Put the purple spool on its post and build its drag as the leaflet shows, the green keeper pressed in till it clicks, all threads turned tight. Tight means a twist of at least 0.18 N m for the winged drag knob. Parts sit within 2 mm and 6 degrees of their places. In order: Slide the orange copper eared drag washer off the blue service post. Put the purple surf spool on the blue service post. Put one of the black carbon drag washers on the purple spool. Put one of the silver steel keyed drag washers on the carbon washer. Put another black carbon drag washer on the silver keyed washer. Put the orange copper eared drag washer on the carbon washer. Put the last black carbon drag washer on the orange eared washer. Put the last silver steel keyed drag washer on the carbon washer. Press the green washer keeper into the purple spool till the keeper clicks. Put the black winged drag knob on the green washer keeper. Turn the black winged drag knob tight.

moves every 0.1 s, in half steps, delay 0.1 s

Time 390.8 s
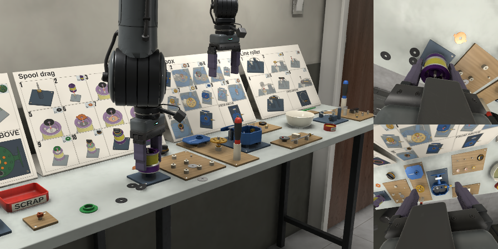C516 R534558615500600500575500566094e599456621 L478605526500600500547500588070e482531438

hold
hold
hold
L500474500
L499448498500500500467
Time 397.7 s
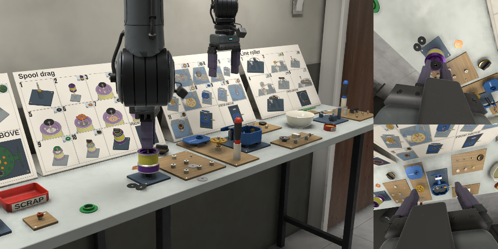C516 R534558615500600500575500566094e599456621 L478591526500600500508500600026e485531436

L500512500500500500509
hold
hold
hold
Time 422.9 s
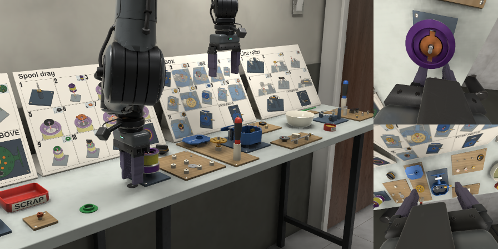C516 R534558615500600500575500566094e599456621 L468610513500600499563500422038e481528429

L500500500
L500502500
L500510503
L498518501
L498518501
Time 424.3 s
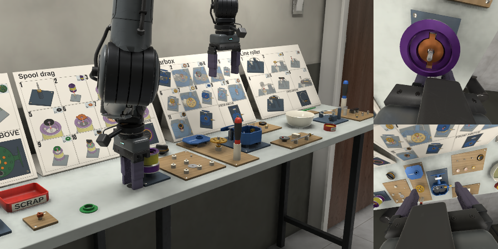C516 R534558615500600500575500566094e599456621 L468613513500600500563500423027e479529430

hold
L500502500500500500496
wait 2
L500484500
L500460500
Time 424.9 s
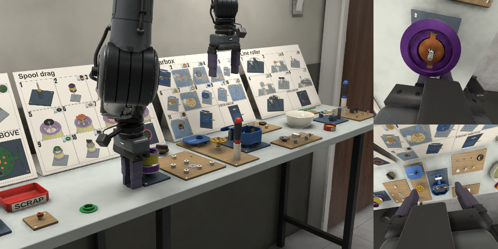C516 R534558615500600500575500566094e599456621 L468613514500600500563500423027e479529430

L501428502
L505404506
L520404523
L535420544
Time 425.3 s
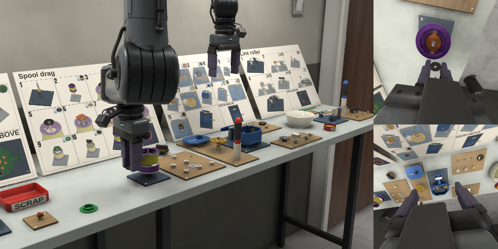C516 R533558615500600500575500566094e599456621 L468599514500600501563501423027e489528429

L542454557
L540490555
L526514536
L512522514
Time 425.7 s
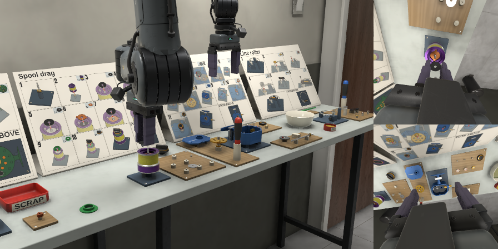C516 R534558615500600500575500566094e599456621 L477588525500600500563500423027e491530437

L501516502
hold
L500500500
hold
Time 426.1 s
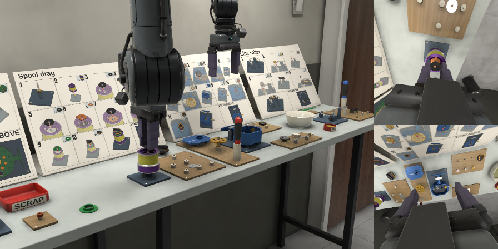C516 R534558615500600500575500566094e599456621 L478591526500600500563500423027e489531439

hold
L500506500
L501510502
L501510502
L500510500500500500510
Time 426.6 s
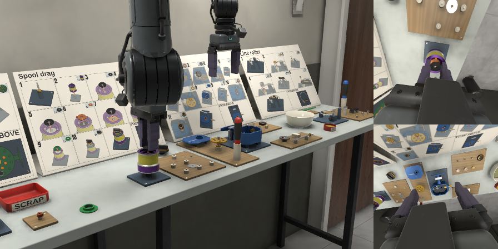C516 R534558615500600500575500566094e599456621 L478592527500600500563500423027e488531439

L500508500500500500509
hold
hold
hold
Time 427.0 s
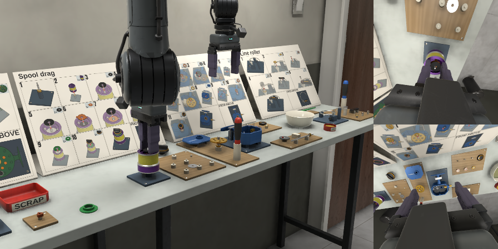C516 R534558615500600500575500566094e599456621 L478594526500600500563500423028e487531439

hold
hold
hold
L510484505500508500500
L523472514500518500500
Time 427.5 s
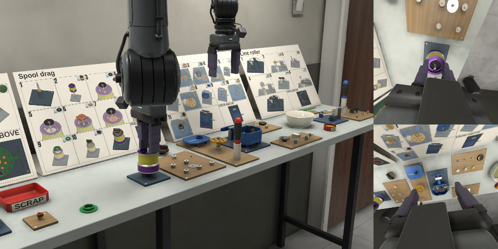C516 R534558615500600500575500566094e599456621 L478594527500600500563500422036e487531439

L546484529500540500500
L561504540500564500500
L562516541500574500500
L558520537500574500500
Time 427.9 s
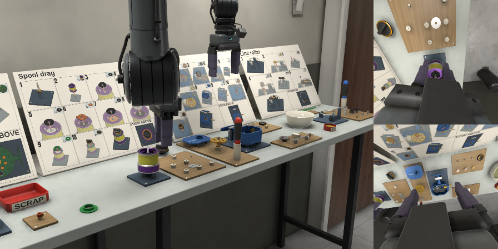C516 R534558615500600500575500566094e599456621 L489592533500600500530500405036e487532445

L555524532500574500500
L552530532500576500500
L550540533499574498500
L548550530499570498500
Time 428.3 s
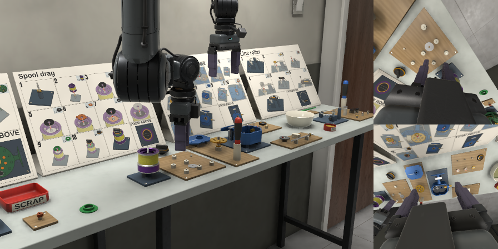C516 R534558615500600500575500566094e599456621 L501598541499600500473500404036e482533456

L534550521502554499500
L516544510502536499500
L504526502499518498500
hold
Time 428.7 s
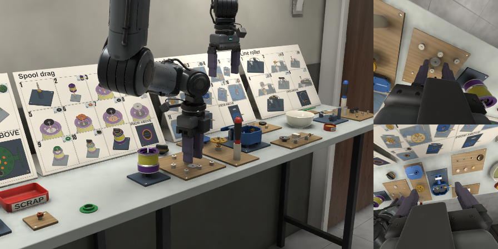C516 R533558615500600500575500566094e599456621 L507608545499600500440500420036e473532469

hold
L500500500
L500502500
L500512500
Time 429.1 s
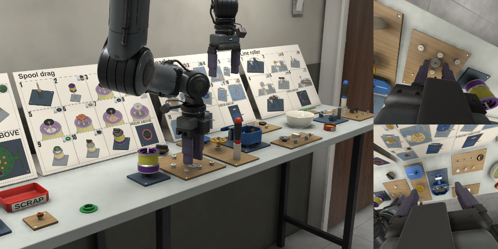C516 R534558615500600500575500566094e599456621 L507608545500600500440500420036e473532470

L500520500
L500518500
L500512500
L502508499502500499500
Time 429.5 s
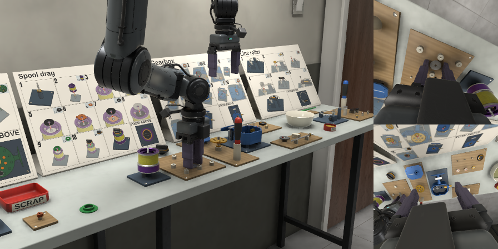C516 R534558615500600500575500566094e599456621 L507612545500600500440500420036e471532472

hold
L500504500500500500488
hold
hold
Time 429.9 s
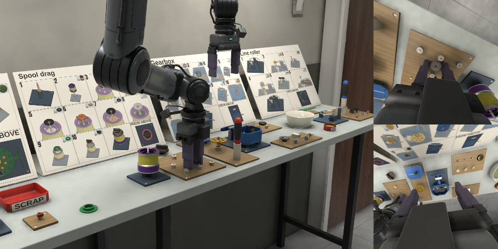C516 R534558615500600500575500566094e599456621 L508612545500600500440500420036e471531472

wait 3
L500502500500500500496
hold
hold
L500486500500494500500
L497464497500486500500
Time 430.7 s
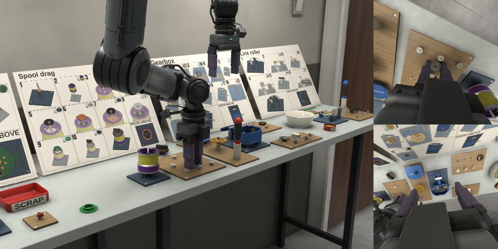C516 R534558615500600500575500566094e599456621 L507612545500600500440500420027e471531472

L485444489500466500500
L467434481500442500500
L455442470500430500500
L451456468498428501500
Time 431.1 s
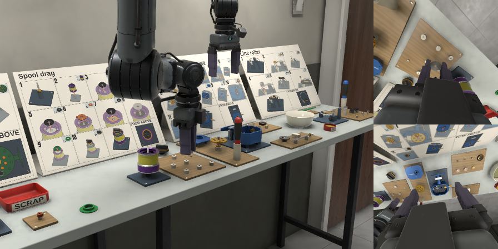C516 R534558615500600500575500566094e599456621 L503599542501600501469501405027e478533462

L448466468498428501500
L448470468498428501500
L444474464500428503500
L442478463500430503500
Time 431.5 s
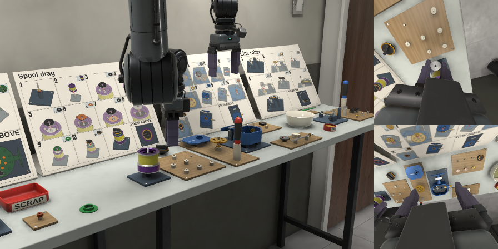C516 R534558615500600500575500566094e599456621 L491592535500600500524500403027e487533449

L440486465500438500500
L446494465500450500500
L463506476500470500500
L481514490498486501500
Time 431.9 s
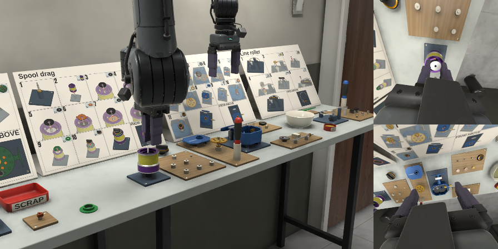C516 R534558615500600500575500566094e599456621 L479589527500600500562500422027e491531440

L493510498
hold
L502502499
hold
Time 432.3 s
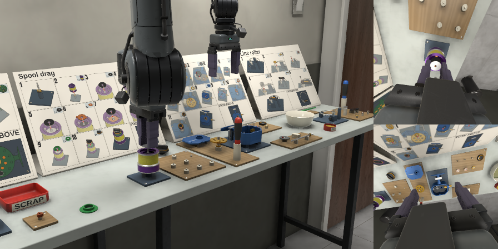C516 R534558615500600500575500566094e599456621 L478591526500600500565500424027e489531439

hold
hold
L500502500
L500506500502500499500
L500510500
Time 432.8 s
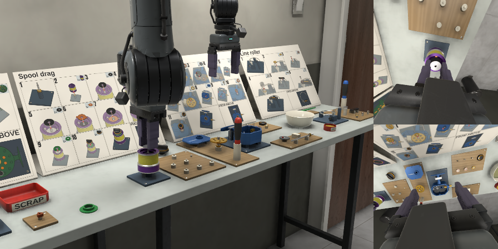C516 R534558615500600500575500566094e599456621 L478592526500600500565500424027e489531439

L500510500
L500508500
L500508500500500500510
L500504500500500500509
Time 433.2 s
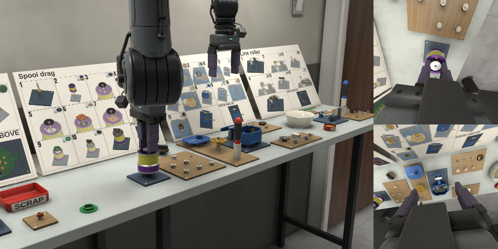C516 R534558615500600500575500566094e599456621 L478593526500600500565500424027e488531439

hold
L500500500
hold
hold
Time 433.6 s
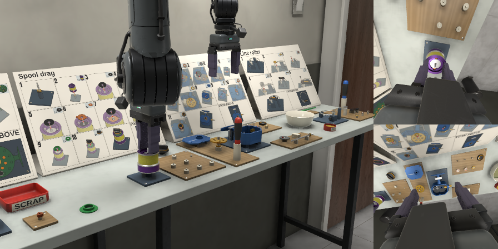C516 R534558615500600500575500566094e599456621 L478594526500600500565500424036e488531439

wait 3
L498482494
L491468484500502500500
L473474457500504500500
L454488429500506500500
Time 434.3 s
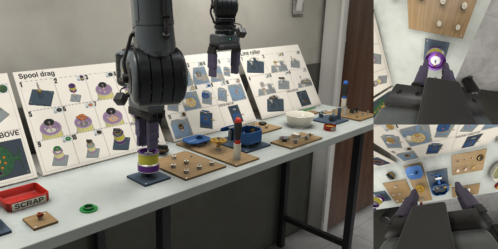C516 R534558615500600500575500566094e599456621 L477590524500600500564500423036e491530437

L445502415500506500500
L443510414498508501500
L446516417498510501500
L446524417500508500500
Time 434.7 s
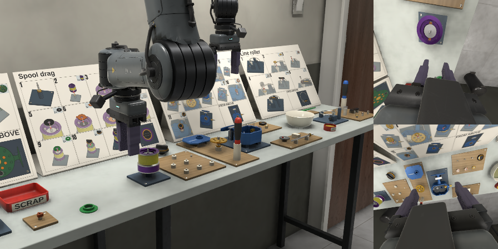C516 R534558615500600500575500566094e599456621 L466590507500600500560500420036e501526428

L447530418500508500500
L447536421498508501500e515488484
L451546429498508501500
L460554439500506500500
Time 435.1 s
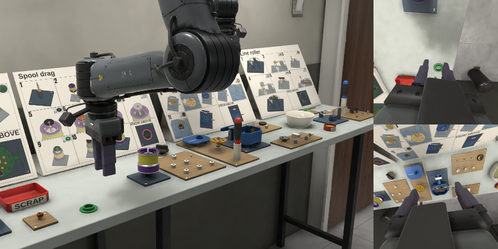C516 R534558615500600500575500566094e599456621 L454596489500600500555500416036e509522425

L473552460501504502500
L487542482
L496522493
L500506500
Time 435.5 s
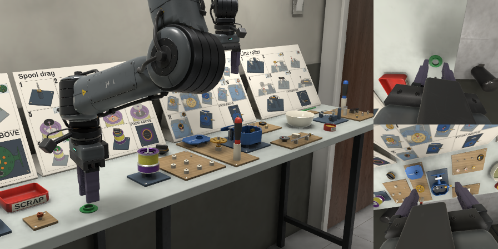C516 R533558615500600500575500566094e599456621 L448607480500600501552500415036e502521419

hold
hold
L497508500
L497516500
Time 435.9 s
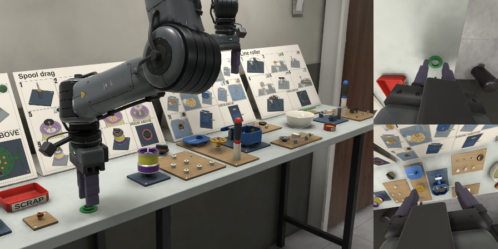C516 R534558615500600500575500566094e599456621 L448608480500600501552501415036e501521418

L498516501497502500500
L500514500
L500508500500500500500
hold
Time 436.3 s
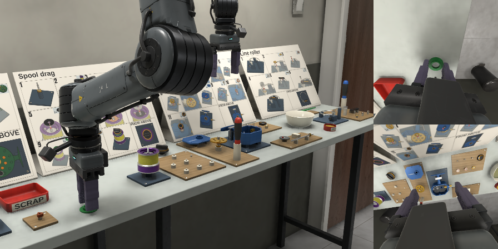C516 R534558615500600500575500566094e599456621 L447612480500600499551500414036e497522418

hold
L500500500500500500464
hold
hold
hold
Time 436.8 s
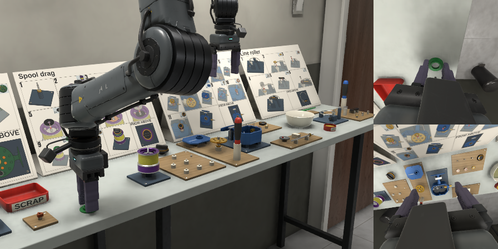C516 R534558615500600500575500566094e599456621 L447612480500600500552500414036e497521417

hold
hold
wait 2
L500484500
L504466505
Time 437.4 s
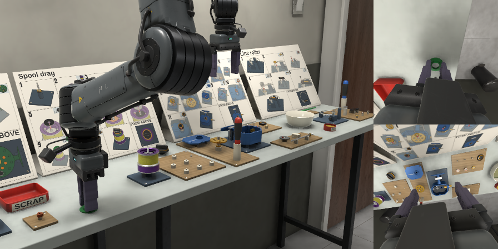C516 R534558615500600500575500566094e599456621 L447612480500600500552500414025e497521417

L514446519
L526432539
L536434556
L544444568
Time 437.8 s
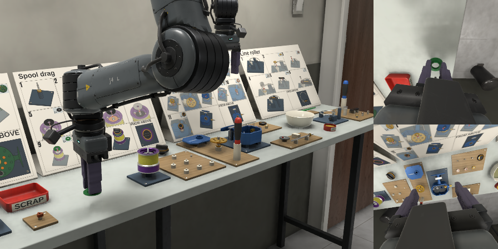C516 R534558615500600500575500566094e599456621 L450601484500600500552500414025e506522422

L547456576
L550464579
L551470580
L553476582
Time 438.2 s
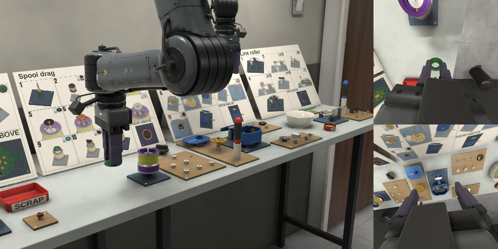C516 R534558615500600500575500566094e599456621 L461590500500600499552500414025e506524427

L554484580
L554490580
L545498570
L535506555
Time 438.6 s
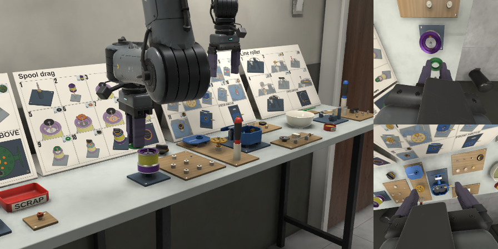C516 R534558615500600500575500566094e599456621 L472586518500600499552500414025e497529435

L522514531
L509518513
L501514502
L500504500
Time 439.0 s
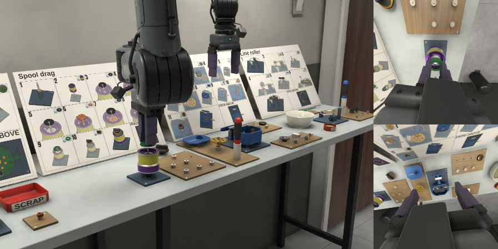C516 R534558615500600500575500566094e599456621 L477589526500600499552499414025e492531440

hold
hold
L500508500
L501514502
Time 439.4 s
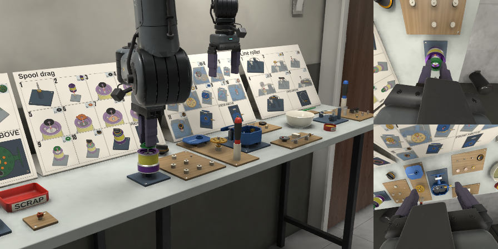C516 R534558615500600500575500566094e599456621 L478590526500600500552500414025e492531440

L498516501
L498514501
L500510500
L502506499
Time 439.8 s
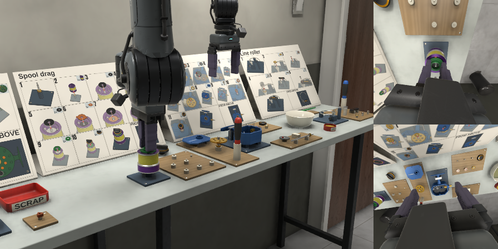C516 R534558615500600500575500566094e599456621 L477593526500600500552500414025e489531440

L502506499500500500500
hold
hold
hold
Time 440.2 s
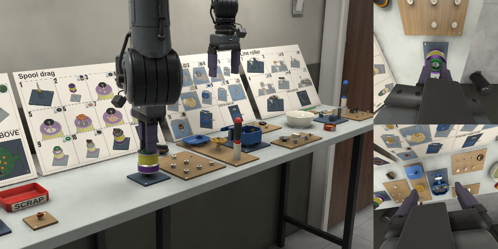C516 R534558615500600500575500566094e599456621 L478594526500600500552500414025e488531439

L500502500
L500506500
L500510500
L500512500
L500514500
L500518500
hold
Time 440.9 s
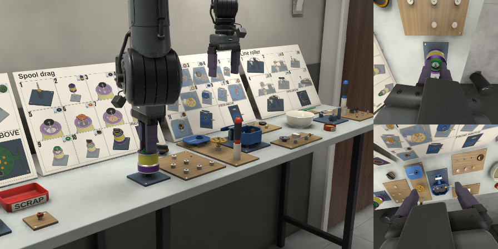C516 R533558615500600500575500566094e599456621 L478594526500600500552500414025e488531440

hold
L500512500
L500508500
L500504500
L500500500
L500496500
L500494500
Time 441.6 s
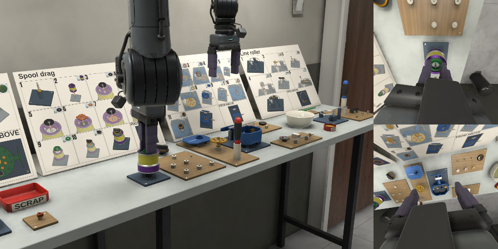C516 R534558615500600500575500566094e599456621 L478594526500600500552500414025e488531439

hold
hold
hold
L500502500
L500504500500500500510
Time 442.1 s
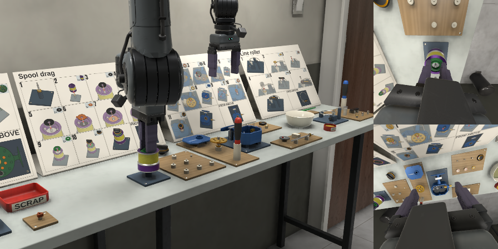C516 R534558615500600500575500566094e599456621 L478593526500600500552500414025e488531439

L500502500500500500508
hold
hold
hold
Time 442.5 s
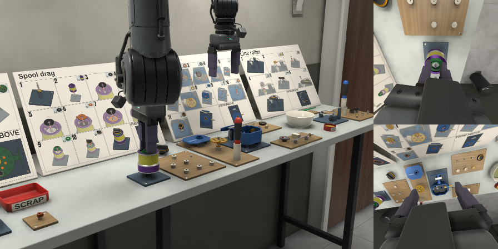C516 R534558615500600500575500566094e599456621 L478594526500600500552500414032e488531439

hold
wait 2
L502482509500502500494
L503468524500506500500
L507474560500518500500
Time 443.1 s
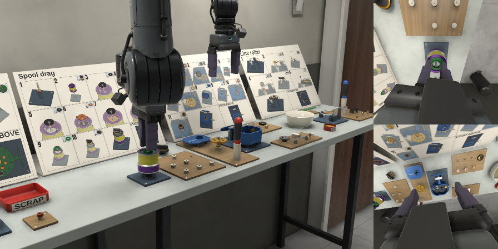C516 R533558615500600500575500566094e599456621 L478591527500600500551500414027e489531440

L511488591500532500500
L514500607500540500500
L514510607500544500500
L513518606500546500500
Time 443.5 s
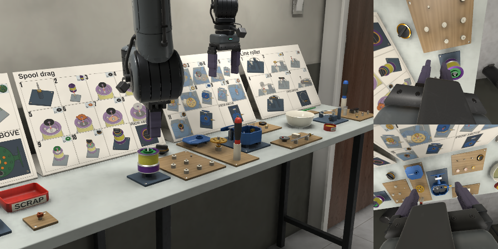C516 R534558615500600500575500566094e599456621 L480589547500600500528500404027e488533458

L513526603500546500500
L513536597502542499500
L511542586502536499500
L506544556502524499500
